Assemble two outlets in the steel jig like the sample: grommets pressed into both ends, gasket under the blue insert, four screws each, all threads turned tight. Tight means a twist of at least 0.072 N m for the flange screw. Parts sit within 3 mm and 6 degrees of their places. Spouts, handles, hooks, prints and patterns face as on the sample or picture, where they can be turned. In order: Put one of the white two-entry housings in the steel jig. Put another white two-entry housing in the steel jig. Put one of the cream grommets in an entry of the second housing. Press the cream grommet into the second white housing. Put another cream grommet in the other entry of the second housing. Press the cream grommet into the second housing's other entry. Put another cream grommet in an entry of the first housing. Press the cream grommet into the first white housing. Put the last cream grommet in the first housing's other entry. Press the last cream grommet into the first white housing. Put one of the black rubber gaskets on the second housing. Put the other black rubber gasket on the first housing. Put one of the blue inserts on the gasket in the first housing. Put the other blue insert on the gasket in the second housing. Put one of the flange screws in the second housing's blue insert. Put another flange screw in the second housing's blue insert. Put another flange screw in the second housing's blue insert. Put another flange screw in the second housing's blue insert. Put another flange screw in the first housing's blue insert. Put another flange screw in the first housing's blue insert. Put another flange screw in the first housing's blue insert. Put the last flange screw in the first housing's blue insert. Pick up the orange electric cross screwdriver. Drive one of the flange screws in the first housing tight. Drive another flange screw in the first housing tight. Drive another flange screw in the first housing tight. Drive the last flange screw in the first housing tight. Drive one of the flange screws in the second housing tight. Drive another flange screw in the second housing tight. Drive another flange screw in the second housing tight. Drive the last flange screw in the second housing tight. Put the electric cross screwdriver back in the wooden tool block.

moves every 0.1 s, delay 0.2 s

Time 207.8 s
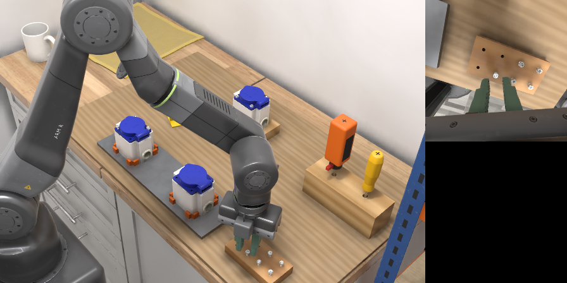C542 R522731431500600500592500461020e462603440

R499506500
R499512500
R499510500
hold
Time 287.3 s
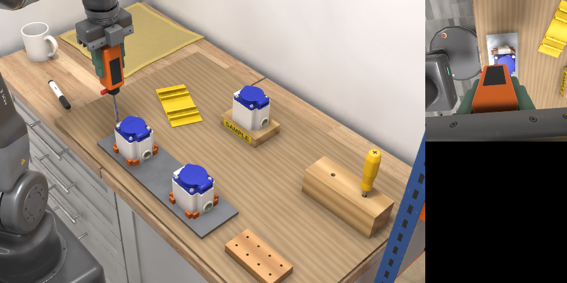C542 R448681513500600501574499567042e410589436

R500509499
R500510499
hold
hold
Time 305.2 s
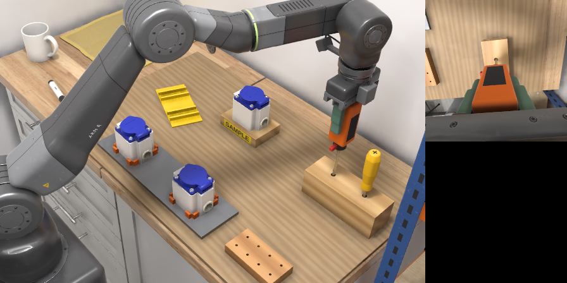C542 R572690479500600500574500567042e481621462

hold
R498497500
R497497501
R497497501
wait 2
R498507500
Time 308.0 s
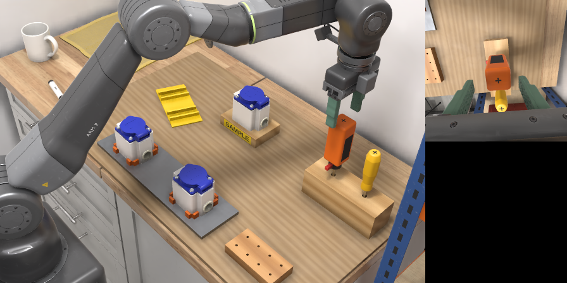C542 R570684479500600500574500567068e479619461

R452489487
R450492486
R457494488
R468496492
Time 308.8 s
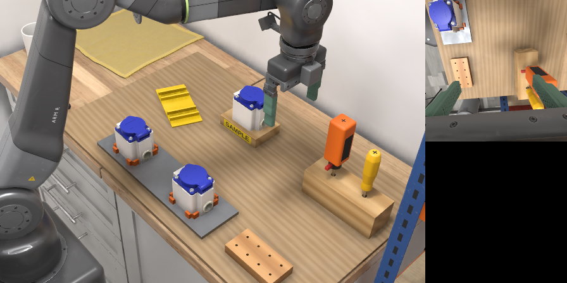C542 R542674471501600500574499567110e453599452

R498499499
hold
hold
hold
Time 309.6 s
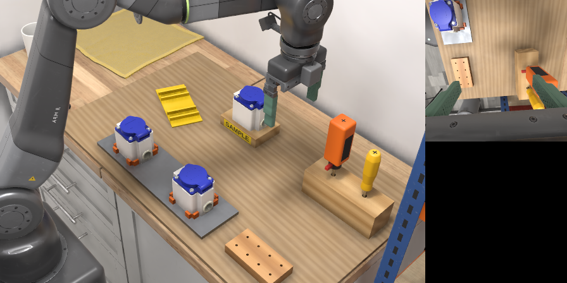C542 R542674471500600500574500567110e453599452

hold
hold
hold
hold
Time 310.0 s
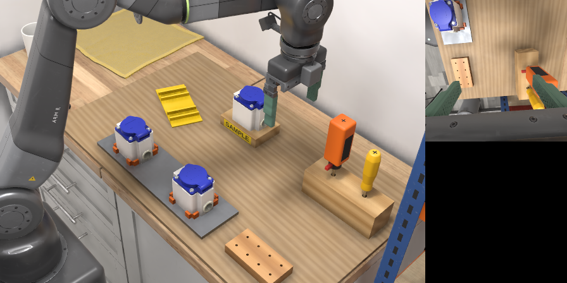C542 R542674471500600500574500567110e453599452

done
